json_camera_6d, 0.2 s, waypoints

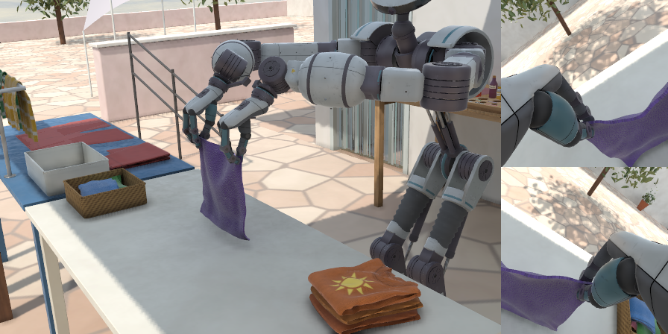R -152 -80 1841, -1 97 25, -85 12 -51, 0, tips 22 54 153, 29 70 156, 4 60 153. L -42 -28 1664, -1 96 26, 86 -13 50, 0, tips 23 -46 154, 31 -64 155, 7 -61 153. Base. Camera 747, -5 -95 -30
{"right": {"position": [-0.152, -0.080, 1.841], "rotation": [0.519, 0.223, -0.825, -0.854, 0.121, -0.505], "gripper": 0.000, "thumb": [0.022, 0.054, 0.153], "index": [0.029, 0.070, 0.156], "middle": [0.004, 0.060, 0.153]}, "left": {"position": [-0.042, -0.028, 1.664], "rotation": [-0.512, -0.233, 0.827, 0.859, -0.126, 0.497], "gripper": 0.000, "thumb": [0.023, -0.046, 0.154], "index": [0.031, -0.064, 0.155], "middle": [0.007, -0.061, 0.153]}, "base": [0.000, 0.000, 0.000]}

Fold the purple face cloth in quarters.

{"right": {"position": [-0.152, -0.080, 1.841], "rotation": [0.520, 0.223, -0.825, -0.854, 0.122, -0.505], "gripper": 0.000, "thumb": [0.026, 0.091, 0.136], "index": [0.029, 0.043, 0.143], "middle": [0.007, 0.049, 0.148]}, "left": {"position": [-0.042, -0.028, 1.664], "rotation": [-0.512, -0.232, 0.827, 0.859, -0.126, 0.496], "gripper": 0.000, "thumb": [0.026, -0.085, 0.136], "index": [0.029, -0.037, 0.142], "middle": [0.007, -0.053, 0.148]}, "base": [0.000, 0.000, 0.000]}
